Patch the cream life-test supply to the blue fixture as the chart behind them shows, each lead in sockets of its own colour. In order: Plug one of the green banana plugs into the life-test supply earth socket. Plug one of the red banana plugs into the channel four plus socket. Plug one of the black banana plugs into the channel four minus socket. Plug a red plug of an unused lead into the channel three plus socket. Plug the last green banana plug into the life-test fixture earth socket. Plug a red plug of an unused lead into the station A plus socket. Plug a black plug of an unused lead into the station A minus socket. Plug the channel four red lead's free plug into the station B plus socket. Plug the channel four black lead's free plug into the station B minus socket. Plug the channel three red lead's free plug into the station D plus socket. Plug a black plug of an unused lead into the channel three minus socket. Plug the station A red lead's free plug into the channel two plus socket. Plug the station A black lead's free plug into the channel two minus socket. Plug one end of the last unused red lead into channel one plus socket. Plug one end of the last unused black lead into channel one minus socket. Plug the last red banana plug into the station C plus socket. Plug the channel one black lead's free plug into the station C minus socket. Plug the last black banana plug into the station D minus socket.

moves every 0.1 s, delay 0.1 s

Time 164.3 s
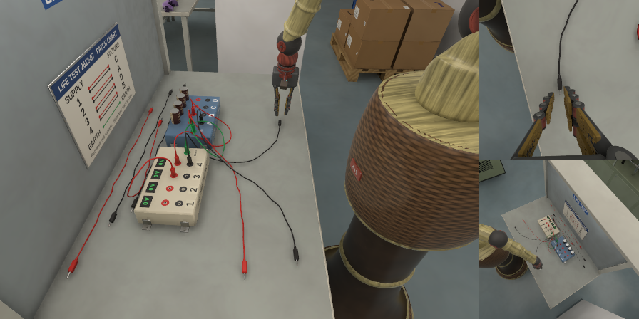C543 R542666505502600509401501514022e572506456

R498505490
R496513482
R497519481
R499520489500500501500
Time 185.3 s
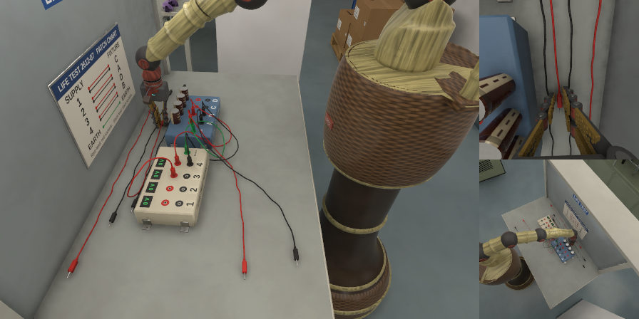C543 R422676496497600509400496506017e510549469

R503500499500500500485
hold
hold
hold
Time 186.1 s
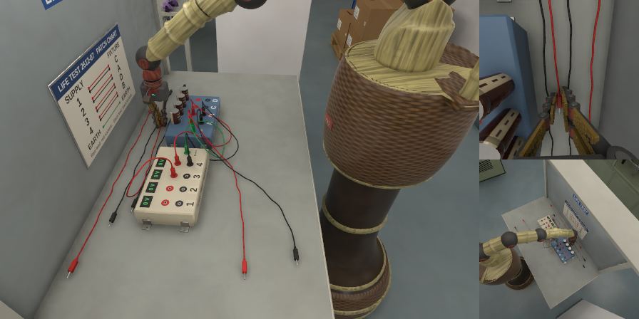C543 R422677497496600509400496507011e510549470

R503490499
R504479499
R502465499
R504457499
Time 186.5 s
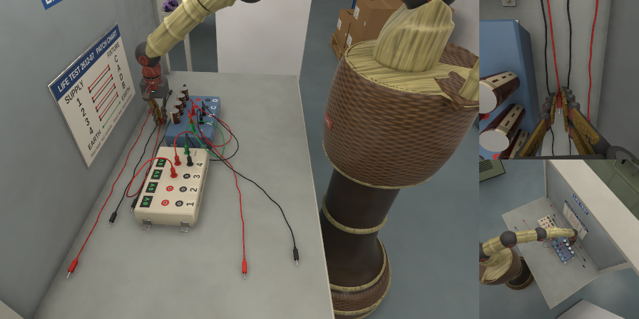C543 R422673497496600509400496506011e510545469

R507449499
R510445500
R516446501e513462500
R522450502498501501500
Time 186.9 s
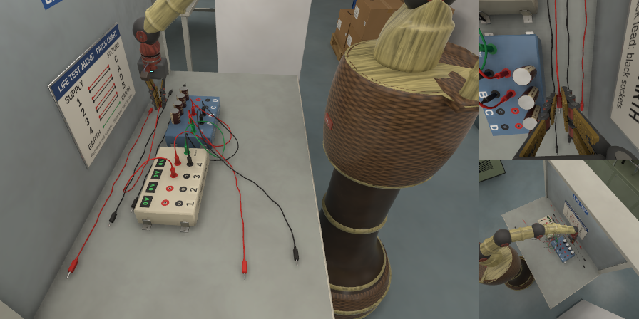C543 R425651497496599509400495506011e513526469

R526460502493505504500
R526470503488508507500
R526480503486509509500
R525484504486509510500
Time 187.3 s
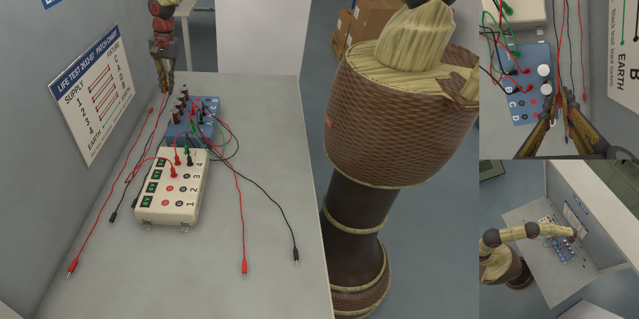C543 R435637498488599499402489515011e523507472

R525486504486509510500
R525488503486509510500
R525489503487509510500
R525491504487509510500
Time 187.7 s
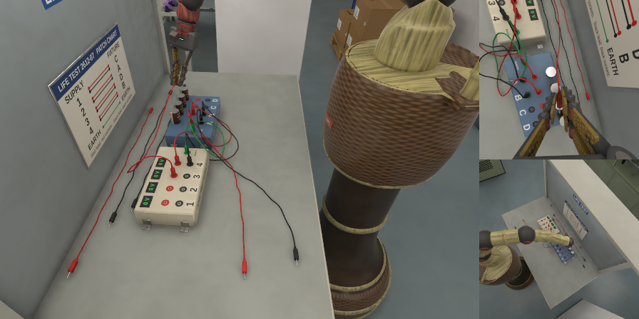C543 R445632500472594482407479531011e535497479

R524491505486509510500
R524492505486509510500
R523492505487509510500
R522494505487509510500
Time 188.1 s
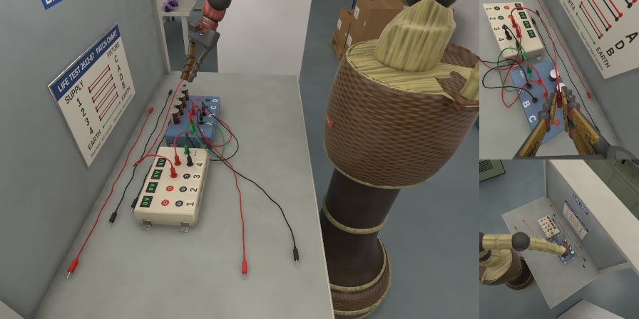C543 R455629502456584470416473547011e547495484

R522494505487509510500
R522494506486510511500
R522495507486510511500
R522496509487509510500
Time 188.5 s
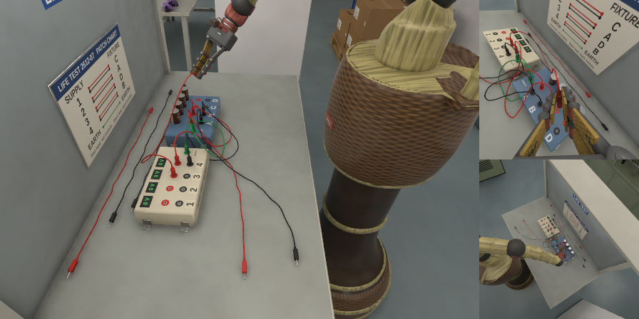C543 R464627505439570462428472563011e557497489

R520496511487509510500
R519498512487509510500
R517502515487509511500
R513504517487509511500
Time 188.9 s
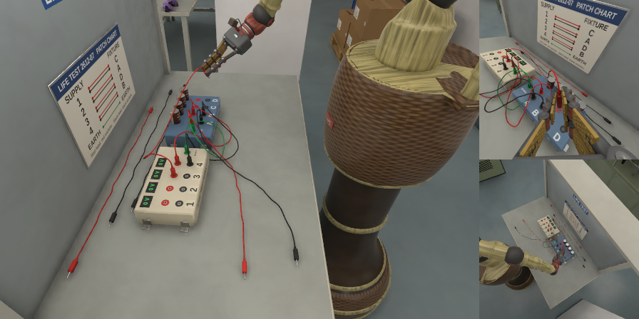C543 R472626511425552459441476577011e564503495

R506509518487509510500
R500513518487509510500
R494516515487509511500
R489518512487510511500
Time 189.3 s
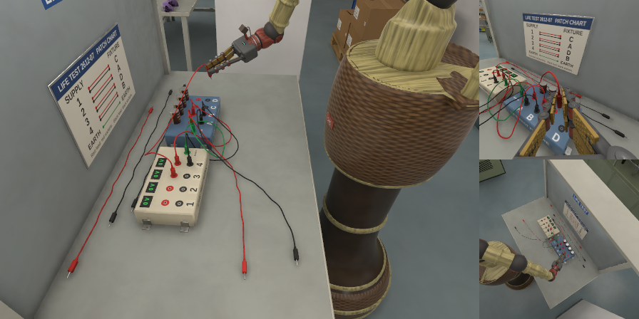C543 R474631519414532461455484588011e566516503

R486520508487510510500
R486521505488509509500
R486522503490508508500
R487521502493507506500
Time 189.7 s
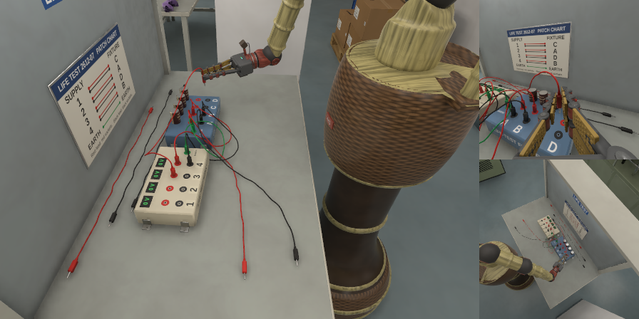C543 R468640523406513468467495594011e563535508

R489521500496504503500
R490519499
R493516499
R495510499500501500500
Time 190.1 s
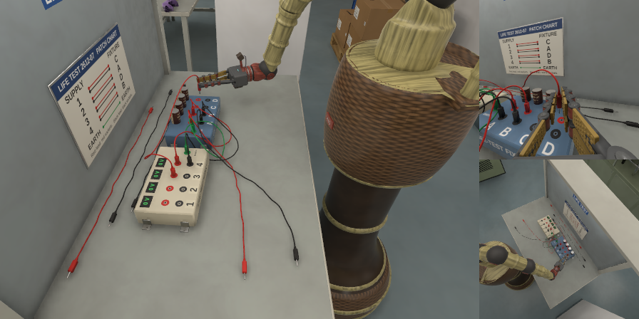C543 R463649524404507472472499596011e559549508

R498504499e499510497
R500500499
hold
hold
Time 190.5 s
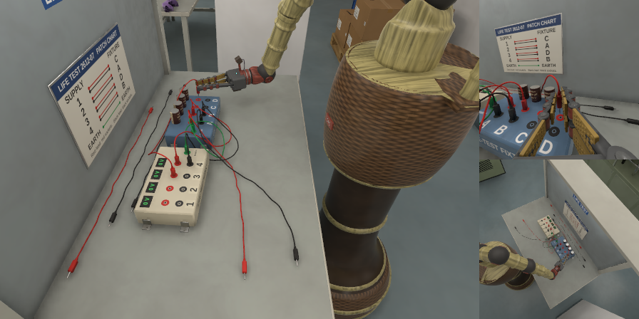C543 R462652524404507473473499596011e559553507

hold
hold
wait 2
R500502499
R499505499
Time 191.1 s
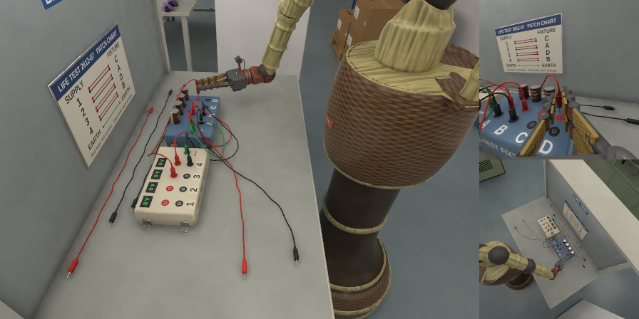C543 R461652524404507473473499596011e559553507

R500506499
R500504500
R501503500
R501502499
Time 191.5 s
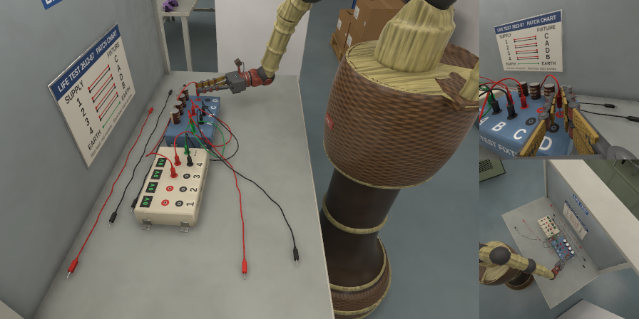C543 R461655524404507473472499596011e558556508

R502503499
R501502499
R502501499
hold
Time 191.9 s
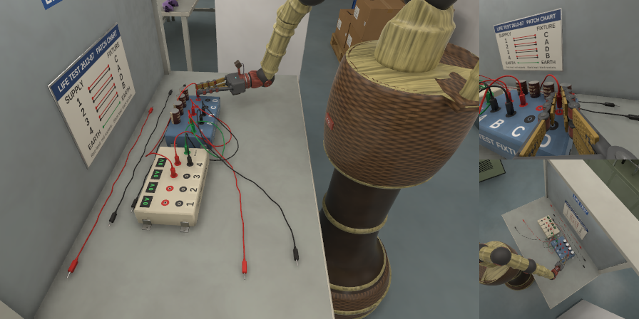C543 R461656524404507473473499596011e558558508

hold
R501502499
R501505498500500499500
R501508498500500498500
R501509498
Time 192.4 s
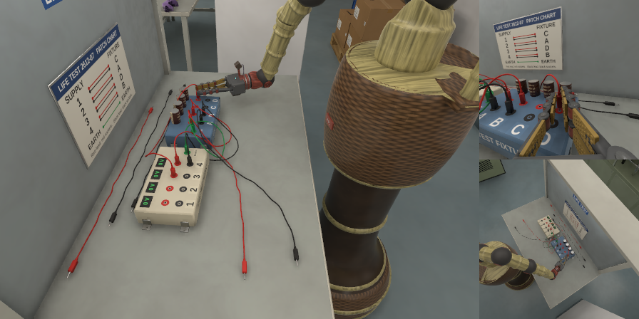C543 R461657524404507473473499596011e558559508

R502509498501500498500
R502509498501500497500
R502509498
R502511497
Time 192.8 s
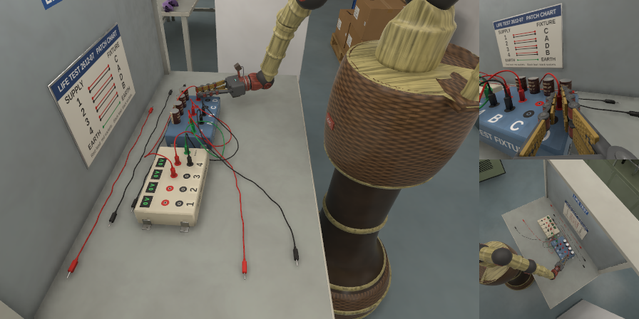C543 R461659524404507472472498596011e558561508

hold
hold
R502507498500500497500
R501503498500500498500
